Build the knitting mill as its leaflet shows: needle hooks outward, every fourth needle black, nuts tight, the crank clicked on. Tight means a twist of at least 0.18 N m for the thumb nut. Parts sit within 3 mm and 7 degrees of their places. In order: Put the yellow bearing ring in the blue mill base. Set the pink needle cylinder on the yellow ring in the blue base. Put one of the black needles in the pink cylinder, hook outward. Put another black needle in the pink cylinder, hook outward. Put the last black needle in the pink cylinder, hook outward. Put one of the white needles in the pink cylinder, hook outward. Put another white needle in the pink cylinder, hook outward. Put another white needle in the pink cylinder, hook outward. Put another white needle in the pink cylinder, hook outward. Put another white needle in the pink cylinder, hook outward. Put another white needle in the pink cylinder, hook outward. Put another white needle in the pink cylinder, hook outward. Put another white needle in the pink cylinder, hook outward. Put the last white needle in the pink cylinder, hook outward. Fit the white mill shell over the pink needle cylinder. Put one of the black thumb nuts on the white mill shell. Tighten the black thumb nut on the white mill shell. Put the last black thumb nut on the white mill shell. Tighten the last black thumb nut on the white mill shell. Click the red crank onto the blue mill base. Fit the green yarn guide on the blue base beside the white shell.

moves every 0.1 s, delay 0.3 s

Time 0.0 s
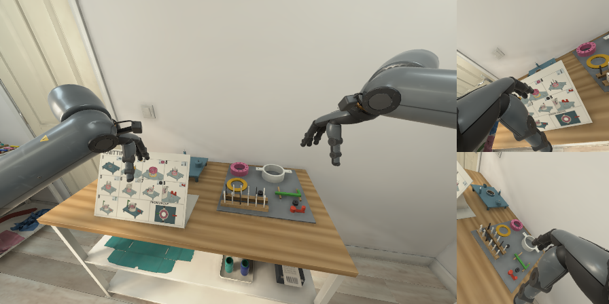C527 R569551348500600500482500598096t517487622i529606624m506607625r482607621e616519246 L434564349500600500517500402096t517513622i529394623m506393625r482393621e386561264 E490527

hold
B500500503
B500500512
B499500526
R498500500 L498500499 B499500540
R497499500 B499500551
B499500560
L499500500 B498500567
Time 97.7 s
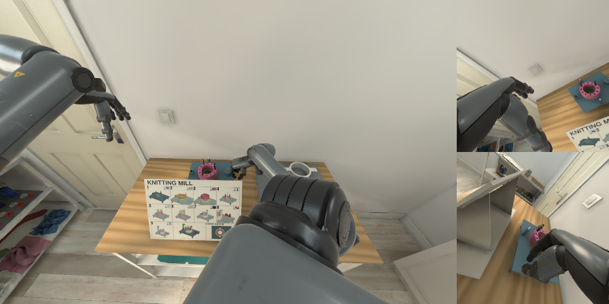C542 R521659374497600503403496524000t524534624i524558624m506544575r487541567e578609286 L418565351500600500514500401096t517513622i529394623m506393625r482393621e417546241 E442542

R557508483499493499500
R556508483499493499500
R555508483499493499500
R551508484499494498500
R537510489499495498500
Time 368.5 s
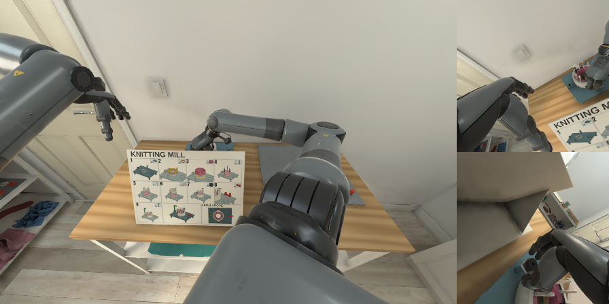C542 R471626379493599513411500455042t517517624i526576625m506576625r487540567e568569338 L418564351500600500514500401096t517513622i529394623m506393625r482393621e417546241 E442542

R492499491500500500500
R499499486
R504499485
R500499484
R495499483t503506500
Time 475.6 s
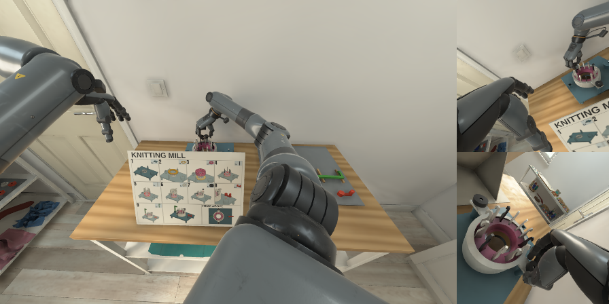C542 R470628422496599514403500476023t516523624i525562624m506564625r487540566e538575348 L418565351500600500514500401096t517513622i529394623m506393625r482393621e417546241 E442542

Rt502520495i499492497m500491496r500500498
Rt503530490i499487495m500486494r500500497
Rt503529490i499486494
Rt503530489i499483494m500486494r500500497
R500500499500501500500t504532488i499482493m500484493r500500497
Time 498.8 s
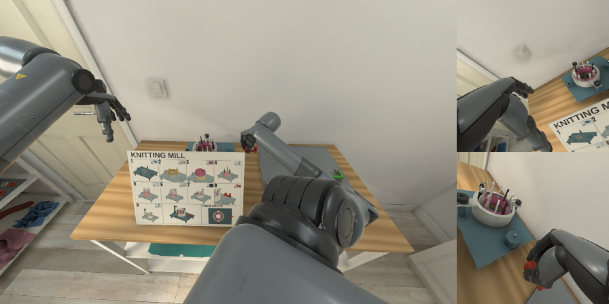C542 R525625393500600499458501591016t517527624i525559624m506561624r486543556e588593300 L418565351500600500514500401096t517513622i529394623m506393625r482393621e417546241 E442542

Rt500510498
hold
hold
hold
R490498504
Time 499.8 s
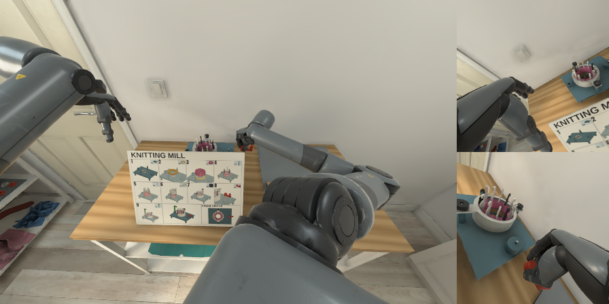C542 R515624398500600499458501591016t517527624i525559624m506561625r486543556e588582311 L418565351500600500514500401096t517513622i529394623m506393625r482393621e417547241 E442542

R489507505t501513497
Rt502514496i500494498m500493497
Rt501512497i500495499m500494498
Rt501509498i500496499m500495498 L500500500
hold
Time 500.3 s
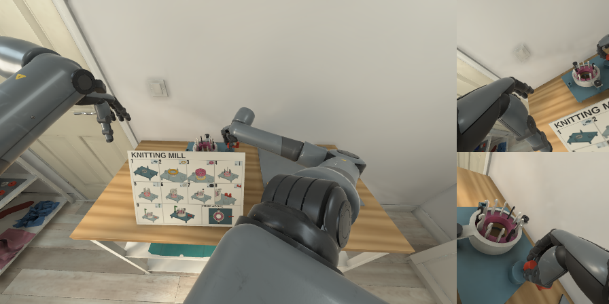C542 R503626403501600499458502591015t517528624i525559624m506561624r486543556e581581322 L418565351500600500514500401096t517513622i529394623m506393625r482393621e417546241 E442542

hold
hold
R500500499
hold
R499500499
R499500499
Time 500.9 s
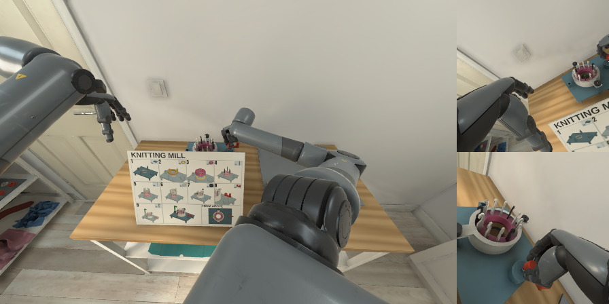C542 R503626403500600499458501591016t517528624i525559625m506561624r486543556e581581321 L418565351500600500514500401096t517513622i529394623m506393625r482393621e417546241 E442542

hold
hold
R499502499499501497500
R498503499498502495500
R497503499498503494500
R497502499499503494500
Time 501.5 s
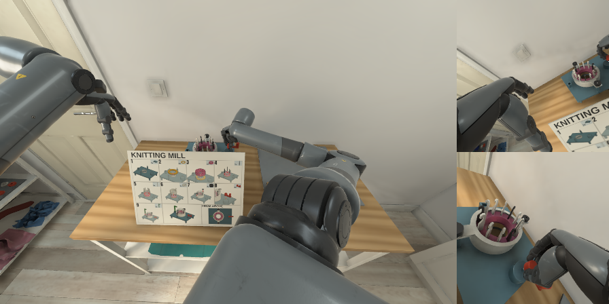C542 R503627402502600498458503591016t517528624i525559625m506561624r486543556e581581322 L418565351500600500514500401096t517513622i529394623m506393625r482393621e417546241 E442542

hold
hold
hold
hold
hold
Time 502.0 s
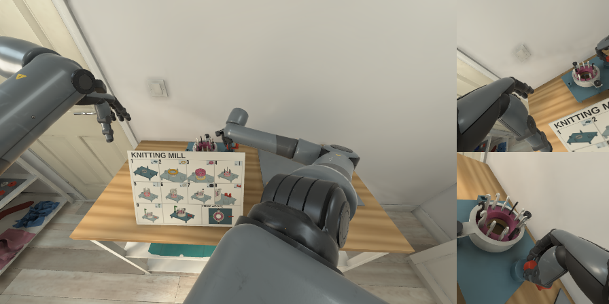C542 R502627402509599496462507592016t517528624i525559625m506561624r486543556e579579325 L418565351500600500514500401096t517513622i529394623m506393625r482393621e417546241 E442542

R500500500
R500501500499501500500
R500502501
R500503501499501500500
R500503500
R500502500
R500501500
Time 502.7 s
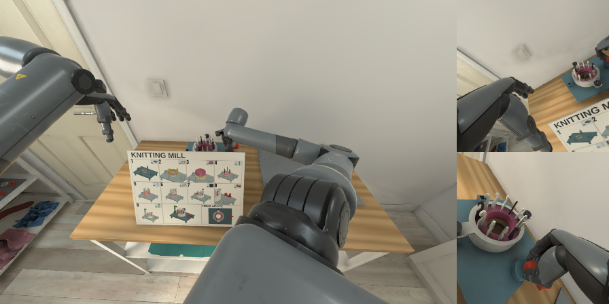C542 R502628402509599495463508592016t517528624i525559625m506561624r486543556e578580326 L418565351500600500514500401096t517513622i529394623m506393625r482393621e417546241 E442542

R500502499
R500503499
R500504500
R500504500
R500504500
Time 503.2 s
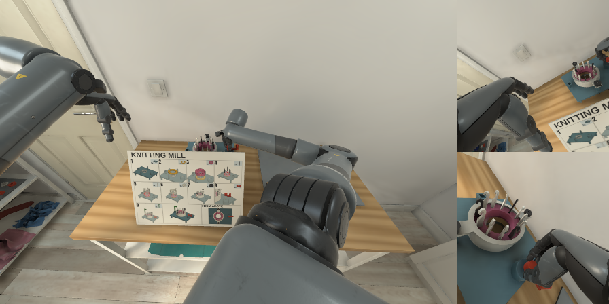C542 R503630402509599494463509593016t517528624i525559625m506561624r486543556e578580325 L418565351500600500514500401096t517513622i529394623m506393625r482393621e417546241 E442542

R500504500
hold
R500500500t500511497
Rt500512497
hold
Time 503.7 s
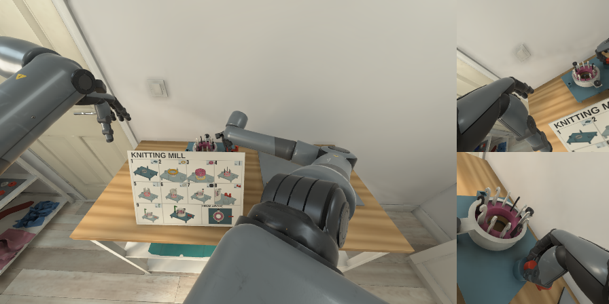C542 R502631402509599495463508593016t517527624i525559625m506561624r486543556e578581325 L418565351500600500514500401096t517513622i529394623m506393625r482393621e417546241 E442542

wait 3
Rt501511497
Rt502519494i499492497m500491496r500500501
Rt503530489i499487495m500486494
Rt504535485i499484493m500484492
Rt504535485i499484493m500483492
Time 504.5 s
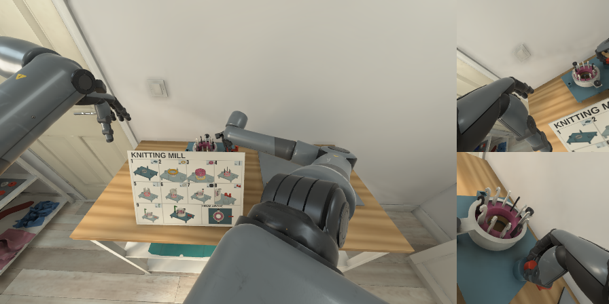C542 R502631402509599494463509593015t517528624i525559625m506561624r486543556e578581325 L418565351500600500514500401096t517513622i529394623m506393625r482393621e417546241 E442542

Rr500500499
Rt505538482i499482492m500481490
Rt506542479i498479491m500478489
Rt507546475i498477489m500476487
hold
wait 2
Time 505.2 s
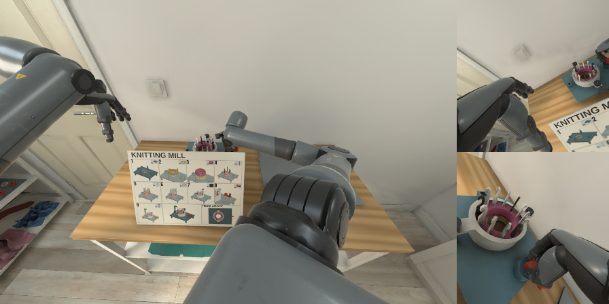C542 R502631402509599495463508593013t517529623i524557624m506561624r486543556e578581326 L418565351500600500514500401096t517513622i529394623m506393625r482393621e417546241 E442542

R500503500
R500505500
R500507501
R500510501
R500512500
R501514500
R501516500i498479490m500477487
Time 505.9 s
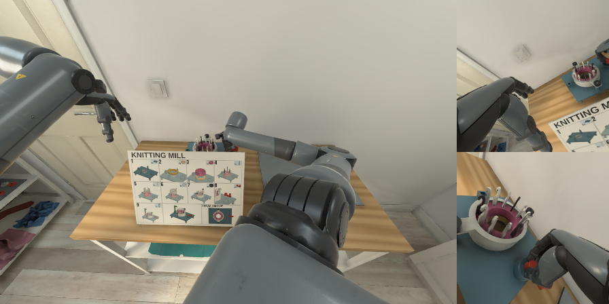C542 R502632403509599496463507593013t517529623i524557624m506560624r486543556e578581326 L418565351500600500514500401096t517513622i529394623m506393625r482393621e417547242 E442542

R501517500i498478489m500478488
R501519500498500500500
R501521501
R502522501
hold
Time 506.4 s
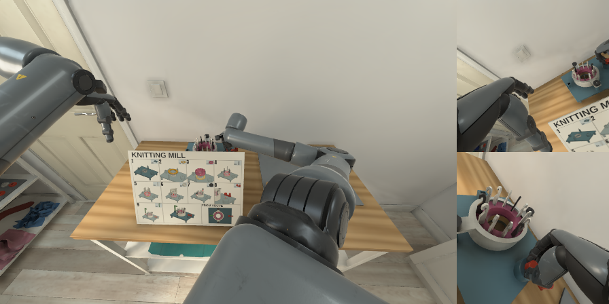C541 R502633404509600497463506593012t516528623i524555624m506560623r486543556e577582327 L418565351500600500514500401096t517513622i529394623m506393625r482393621e417547243 E442542

R502521500
hold
hold
R502514500
R502504500
R501500500
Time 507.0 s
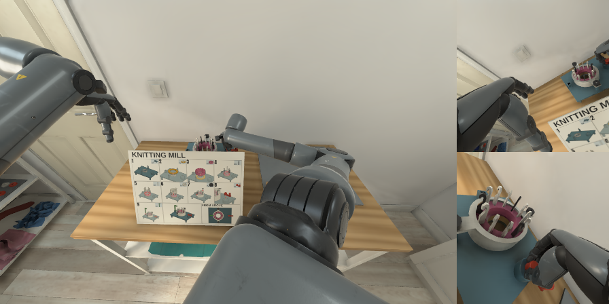C541 R501633404508600497463506593012t516528623i524554623m506559623r486543556e577582327 L418565351500600500514500401096t517513622i529394623m506393625r482393621e417547243 E442542

R501500500
hold
hold
hold
hold
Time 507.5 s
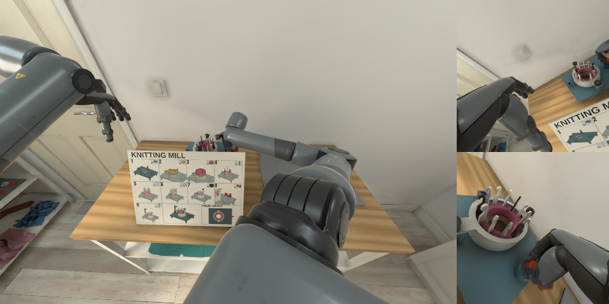C542 R502632402509600495463508593013t516528623i524555623m506560623r486543556e578581325 L418565351500600500514500401096t517513622i529394623m506393625r482393621e417546241 E442542

R501500500
Rt505535485i499485493m500484492 L501500500
Rt501511497i500495498m500495498
R500500500t500499500i500501500m500501500 L500500500
Rt499499500i500501500
Rt499499500i500501500m500502500
Rt500499500i500502500m500502500
Rt500496499i501508500m500507500r500499502
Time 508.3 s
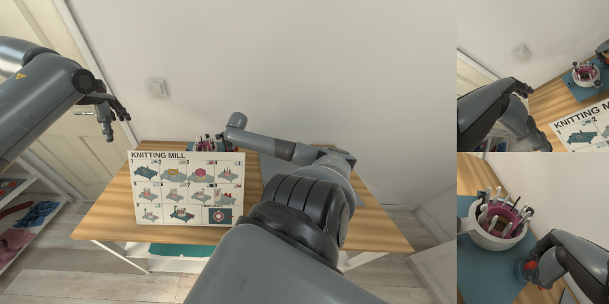C542 R502632402509599495463508593017t516525624i524557624m506561623r486543556e578581325 L418565351500600500514500401096t517513622i529394623m506393625r482393621e417546241 E442542

Rt500492499i502517500m500514500r500499505
Rt500494500i502516500m500512501r500499505
Rt500497500i501509500m500506501r500499505
Rt501500501i500502501m500500501r500499505
Rt501501500r500499505
hold
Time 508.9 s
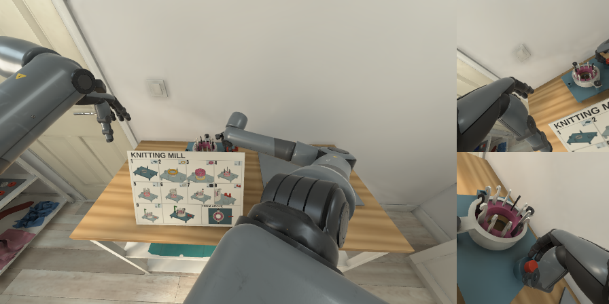C542 R502632402509599495463508592039t516518623i526574624m506575624r487542561e578581325 L418565351500600500514500401096t517513622i529394623m506393625r482393621e417546241 E442542

Rt500501500
R500497500
R500488500
R500480499
R500476499
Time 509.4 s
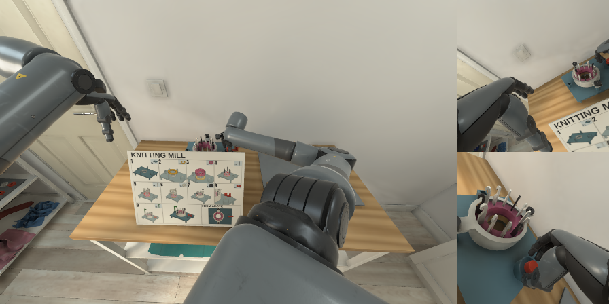C542 R502632402509599495463508592038t517519624i526574625m506574625r487540567e578581325 L418565351500600500514500401096t517513622i529394623m506393625r482393621e417546241 E442542

R500478499
R500487500
hold
hold
hold
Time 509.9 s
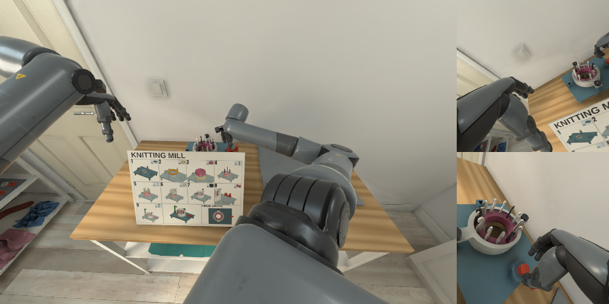C542 R502622402509599495463508592038t517520624i526574625m506574625r487540567e578579326 L418565351500600500514500401096t517513622i529394623m506393625r482393621e417546241 E442542

hold
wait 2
R501500500
hold
hold
R500499500
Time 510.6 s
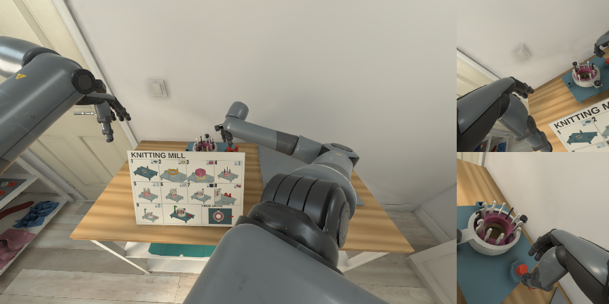C542 R502622402509599495463508592038t517520624i526574625m506574625r487540567e579579326 L418565351500600500514500401096t517513622i529394623m506393625r482393621e417546241 E442542

R500494500
R500490500e501494502
R500488499
R500489499
R500493500
hold
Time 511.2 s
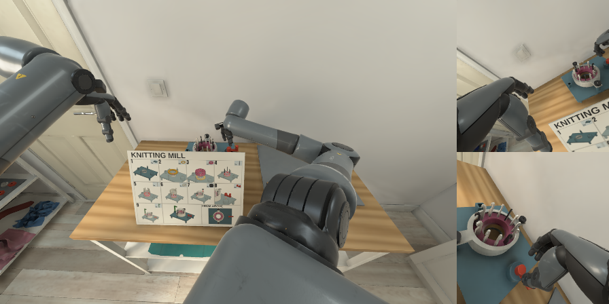C542 R503618402509599495463508592038t517520624i526574625m506574625r487540567e579577326 L418565351500600500514500401096t517513622i529394623m506393625r482393621e417546241 E442542

hold
hold
B500500498
B499500490
B497500478
L502500500 B495500465
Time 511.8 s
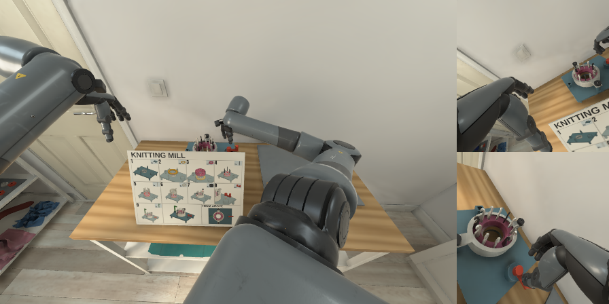C542 R503617402509599495463508592038t517520624i526574625m506574625r487540567e579576327 L418565351500600500514500401096t517513622i529394623m506393625r482393621e417546241 E442542

R503500500 B494500455
L504499501 B494500446
R502500500 B493500438
B491501431
R501500499 B490501426
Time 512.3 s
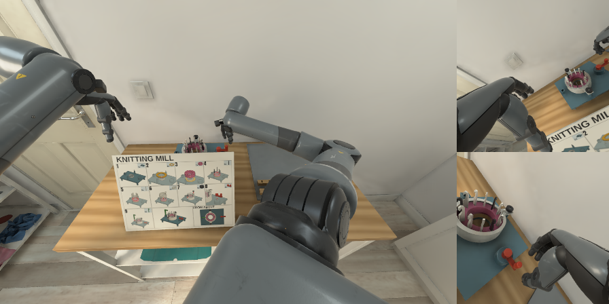C542 R503617402509599495463508593038t517520624i526574625m506574625r487540567e581576325 L418565351500600500514500401096t517513622i529394623m506393625r482393621e418546243 E442542

L502499499 B490501422
B490501420
B489501419
R500499500 B490501420
L500499499 B490501423
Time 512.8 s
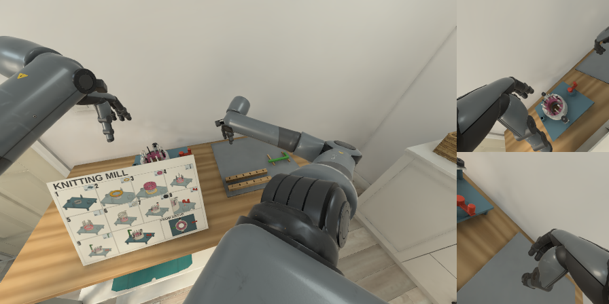C542 R503617402509599495463508593038t517520624i526574625m506574625r487540567e579577326 L418565351500600500514500401096t517513622i529394623m506393625r482393621e417546241 E442542

B491501428
R499500499 B491501434
B492501442
B493500451
B495500461
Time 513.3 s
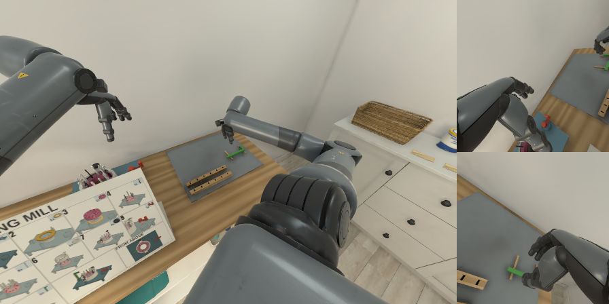C542 R503617402509599495463508592038t517520624i526574625m506574625r487540567e582577324 L418565351500600500514500401096t517513622i529394623m506393625r482393621e418546243 E442542

R498499499 L498500499 B497500471
L497501499 B498500482
R497500500 L497501499
L498500498
hold
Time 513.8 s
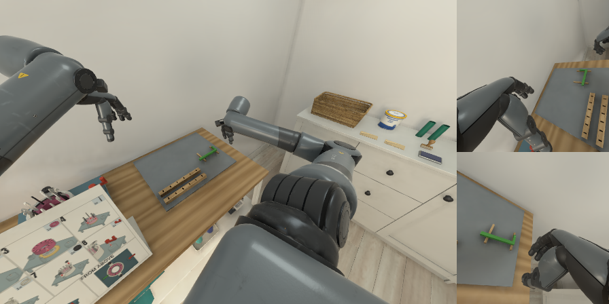C542 R503617402509599495463508592038t517520624i526574625m506574625r487540567e579577326 L418565351499600500514500401096t517513622i529394623m506393625r482393621e417546242 E442542

hold
hold
hold
E502500
E518500
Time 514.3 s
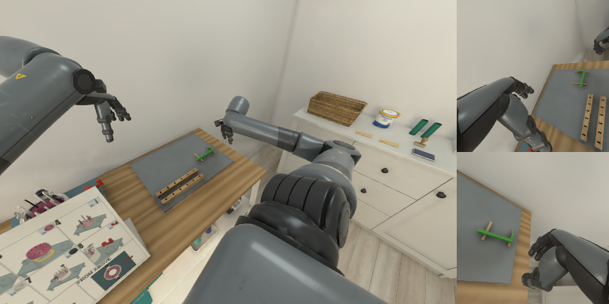C542 R503617402509599495463508592038t517520624i526574625m506574625r487540567e579577327 L418565351500600500514500401096t517513622i529394623m506393625r482393621e417546241 E442542

E547500
E581500
E609500
E623500
E621500
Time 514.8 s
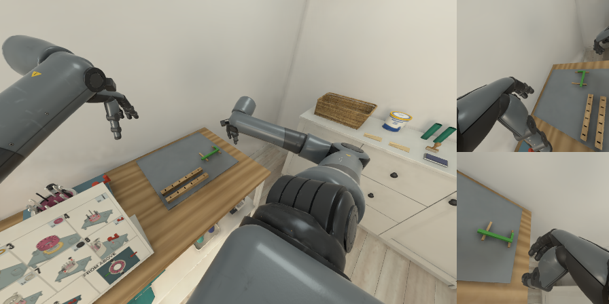C542 R530617400508599493478508597038t517520624i526574625m506574625r487540567e593577313 L438565363500600500498500400096t517513622i529394623m506393625r482393621e420546255 E451542

E603500
E571500
hold
hold
hold
